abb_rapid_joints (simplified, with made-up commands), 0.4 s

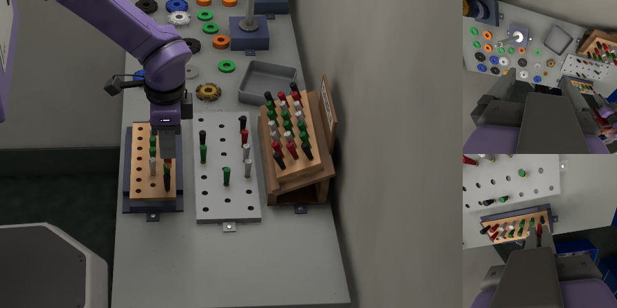R joints 161 11 8 125 -10 -44 36, 412 -225 131, 1 -1 -100, -6 -100 1, 12. L joints 139 2 21 53 20 -108 50, 603 159 338, 0 0 -100, 0 -100 0, 94. Torso joints 687. Base. Camera 377 -1230 1082, 11 71 -69, 99 -12 3
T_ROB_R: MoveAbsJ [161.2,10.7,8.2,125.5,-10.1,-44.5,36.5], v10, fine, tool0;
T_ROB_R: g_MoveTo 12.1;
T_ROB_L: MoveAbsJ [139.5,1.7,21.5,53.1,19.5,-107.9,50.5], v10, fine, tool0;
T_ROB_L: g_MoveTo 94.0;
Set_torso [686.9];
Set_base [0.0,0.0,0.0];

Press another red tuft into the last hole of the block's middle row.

T_ROB_R: MoveAbsJ [157.8,7.4,8.3,131.6,-13.5,-33.4,36.2], v150, fine, tool0;
T_ROB_R: g_MoveTo 0.1;
T_ROB_L: MoveAbsJ [139.5,1.7,21.4,53.2,19.5,-107.8,50.4], v10, fine, tool0;
Set_base [0.2,0.0,0.0];
